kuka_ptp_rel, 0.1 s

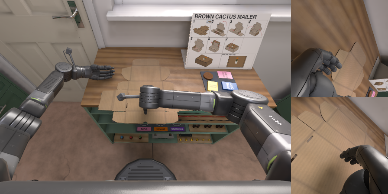R joints 58 20 -86 107 21 -89 86, 426 0 831, 0 -1 -100, 100 -1 0, 96, tips 15 -12 123, 21 106 124, 4 106 125, -13 107 122, -28 105 102. L joints 45 33 -41 51 115 -56 53, 611 193 880, 8 -100 5, -61 -1 79, 60, tips 15 -9 125, 21 -84 125, 4 -85 125, -12 -85 122, -28 -87 109. Torso joints 321. Base. Head 0 55. Camera 75 1 1400, 55 0 -83, 0 -100 0

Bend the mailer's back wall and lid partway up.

R: PTP_REL {A1 -0.78, A2 0.00, A3 -0.41, A4 -0.67, A5 -1.10, A6 1.02, A7 0.31}
L: GRIP(60.4)
